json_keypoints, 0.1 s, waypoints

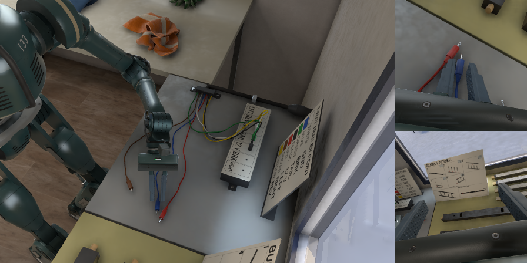R 370 -453 433, 89 30 -34, 28 -96 -9, 110. L 501 36 30, 40 -70 -59, -87 -50 0, 19. Base. Camera 806 -364 919, -28 58 -77, 87 48 4
{"right": {"points": [262.3, -488.5, 473.7, 351.2, -390.9, 439.3, 387.8, -515.1, 427.1]}, "left": {"points": [452.9, 120.0, 100.9, 483.8, 26.0, 30.2, 517.6, 45.2, 30.1]}, "base": [0.0, 0.0, 0.000]}

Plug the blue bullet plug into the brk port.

{"right": {"points": [262.2, -488.5, 473.8, 351.2, -390.9, 439.3, 387.7, -515.0, 427.2]}, "left": {"points": [456.5, 112.7, 88.5, 487.0, 18.5, 17.8, 520.8, 37.8, 17.5]}, "base": [-0.5, -0.3, 0.000]}
